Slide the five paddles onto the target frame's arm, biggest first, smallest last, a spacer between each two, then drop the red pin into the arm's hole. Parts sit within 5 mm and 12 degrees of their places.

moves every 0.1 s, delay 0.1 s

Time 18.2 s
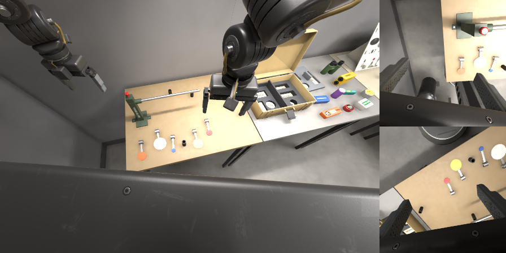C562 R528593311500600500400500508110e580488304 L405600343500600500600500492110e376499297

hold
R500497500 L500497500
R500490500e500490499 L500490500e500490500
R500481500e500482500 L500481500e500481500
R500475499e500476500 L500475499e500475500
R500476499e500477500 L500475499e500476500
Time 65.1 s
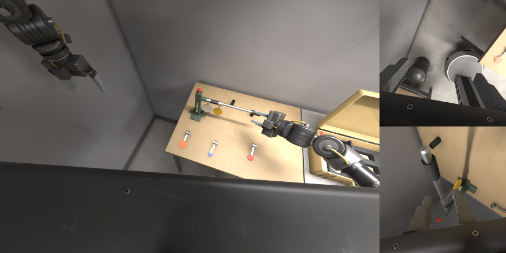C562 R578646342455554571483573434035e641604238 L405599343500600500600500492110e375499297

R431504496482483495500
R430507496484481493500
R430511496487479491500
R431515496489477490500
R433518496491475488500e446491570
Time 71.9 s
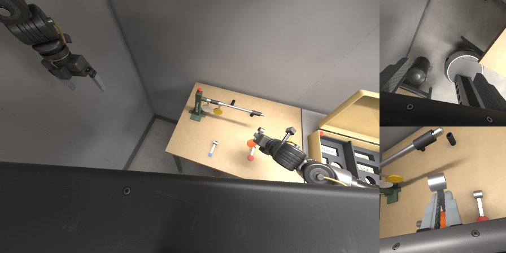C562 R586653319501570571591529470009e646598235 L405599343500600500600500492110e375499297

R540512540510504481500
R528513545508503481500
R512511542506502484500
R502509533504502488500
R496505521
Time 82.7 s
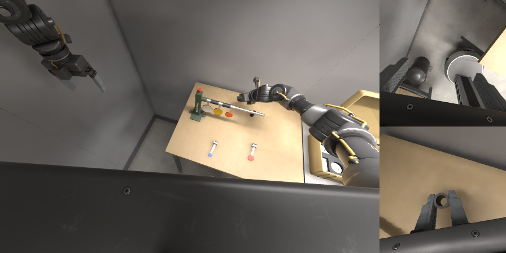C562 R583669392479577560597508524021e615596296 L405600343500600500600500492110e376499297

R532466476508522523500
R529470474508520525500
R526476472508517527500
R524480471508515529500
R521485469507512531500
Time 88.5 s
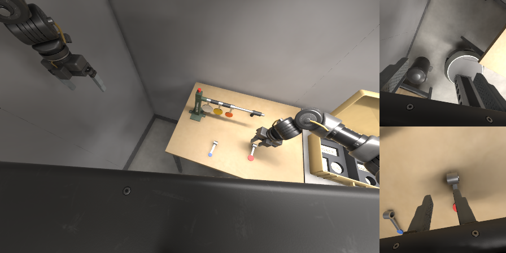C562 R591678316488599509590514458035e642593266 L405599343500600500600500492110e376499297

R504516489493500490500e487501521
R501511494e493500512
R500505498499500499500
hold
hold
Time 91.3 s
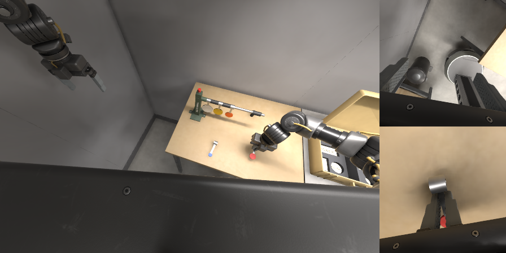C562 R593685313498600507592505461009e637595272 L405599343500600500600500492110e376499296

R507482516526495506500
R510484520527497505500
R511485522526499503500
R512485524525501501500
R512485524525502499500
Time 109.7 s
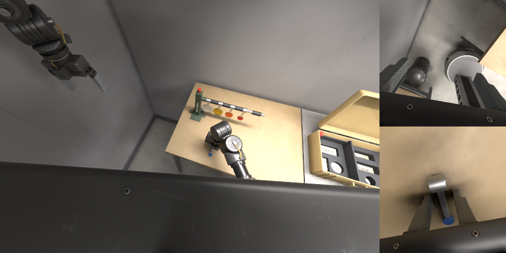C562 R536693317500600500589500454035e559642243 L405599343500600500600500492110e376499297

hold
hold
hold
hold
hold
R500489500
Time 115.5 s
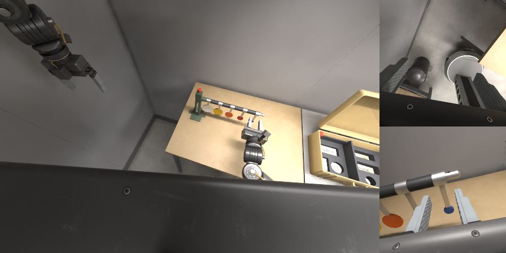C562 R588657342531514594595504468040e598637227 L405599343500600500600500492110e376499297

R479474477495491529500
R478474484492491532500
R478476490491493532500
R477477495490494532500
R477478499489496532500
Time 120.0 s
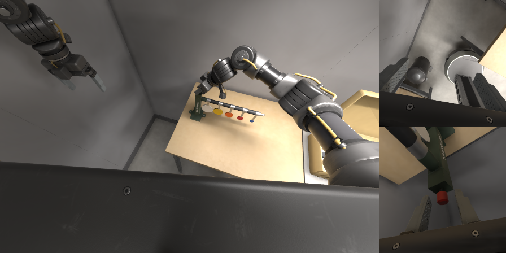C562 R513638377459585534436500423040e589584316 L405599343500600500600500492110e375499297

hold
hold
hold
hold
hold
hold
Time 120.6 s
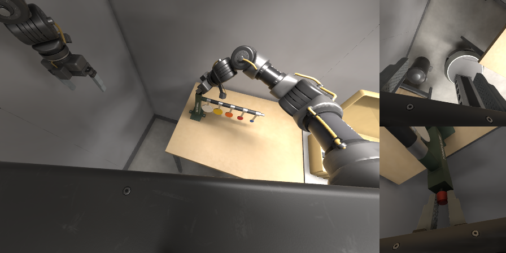C562 R513638377459585534436500423017e589584316 L405599343500600500600500492110e376499297

hold
R500488500
R501476500
R503469499
R509473497500502500500
R526480492500505500500e526486497
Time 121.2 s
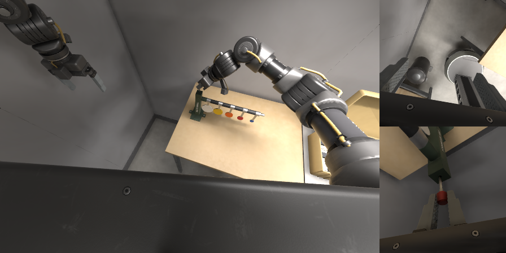C562 R514629377459585534436500423017e590581317 L405599343500600500600500492110e376499297

R544487487500509501500e544487489
R559494481500512501500e558486481
R566498478500514501500e560490474
R569501477499515500500e557495469
R567503477499516500500e551499466
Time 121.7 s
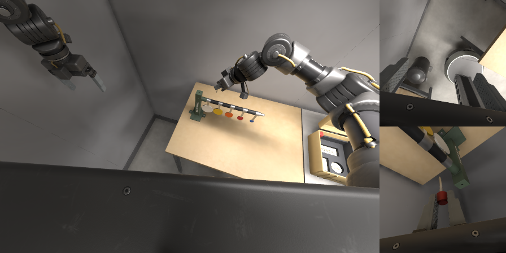C562 R538625369466584541423500436017e611574311 L405599343500600500600500492110e375499297

R566505477499516500500
R566507477499516500500
R567510476499515500500
R566512476500514499500
R566516477500513499500
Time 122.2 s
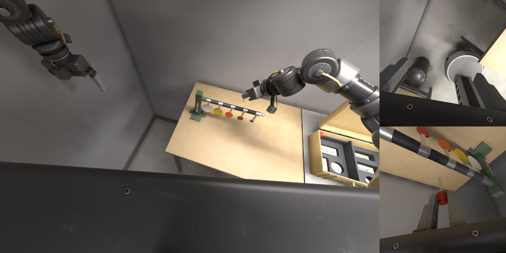C562 R571628357477585548409499459017e634574291 L405599343500600500600500492110e376499297

R561518479500512499500
R547519483500509500500
R530518489500505499500
R514513495
R506508498
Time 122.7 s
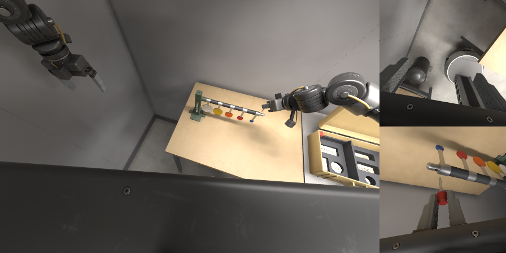C562 R594637349486585551404500473017e647575271 L405599343500600500600500492110e375499297

R501503500
hold
hold
hold
R500501500
R500504500
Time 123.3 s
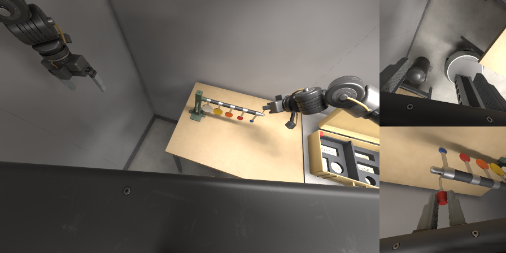C562 R595638349486585551404500473017e648575269 L405599343500600500600500492110e375499297

R499506499
R499506499
R500506500
R501506500
R500506500
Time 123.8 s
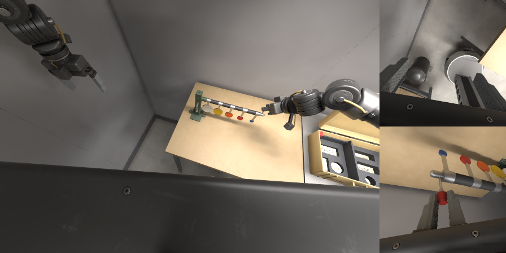C562 R595641349486585551404500473017e648577269 L405599343500600500600500492110e376499297

R500506500
R500506500
R500506499
R500506499
R500506500
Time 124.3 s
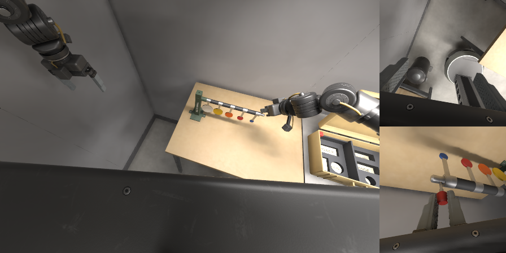C562 R595644348486585551404500473017e647578268 L405599343500600500600500492110e376499297

R500506500
R500507500
R500506500
hold
hold
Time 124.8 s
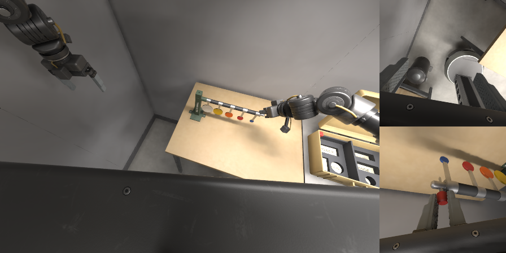C562 R595647349486585551404500473017e647580268 L405599343500600500600500492110e376499297

hold
R500499500500500500514
hold
R500500500
hold
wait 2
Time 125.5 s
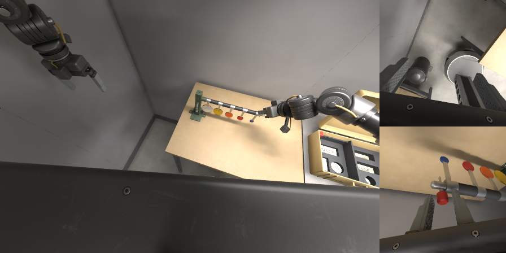C562 R595647349486585551404500473031e647580268 L405599343500600500600500492110e375499297

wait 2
R501488496500500500519
R502476491
R501465485
R498464479
R493464471
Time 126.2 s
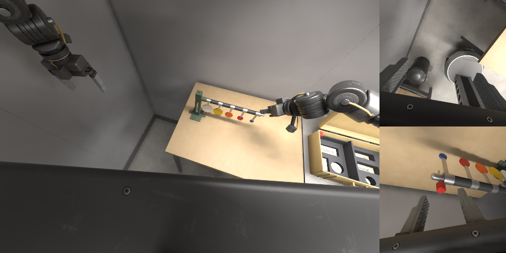C562 R595638344486585551404500473050e649576267 L405599343500600500600500492110e375499297

R488468465
R488476469
R492485480
R496493491
hold
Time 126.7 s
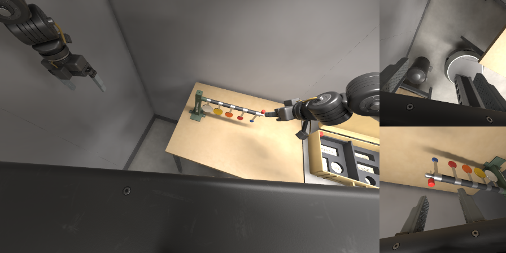C562 R591625332487585551404501473050e652568265 L405599343500600500600500492110e376499297

hold
hold
hold
hold
hold
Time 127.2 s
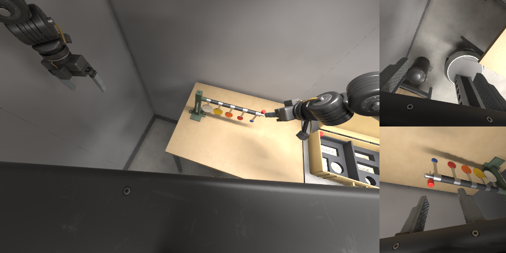C562 R591625331486585551404500473050e652568265 L405599343500600500600500492110e375499297

hold
hold
hold
hold
hold
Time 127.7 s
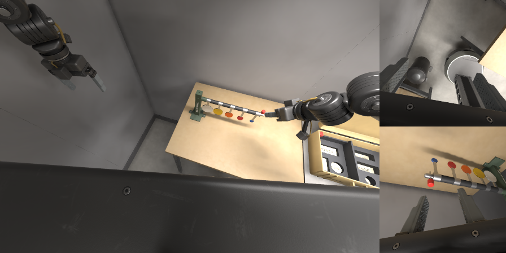C562 R591625331486585551404500473050e652568265 L405599343500600500600500492110e375499297

hold
hold
hold
hold
hold
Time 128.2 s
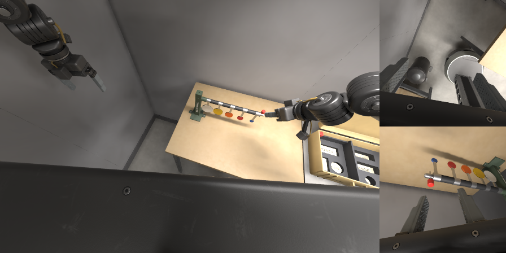C562 R591625331486585551404500473050e652568265 L405599343500600500600500492110e376499297

done
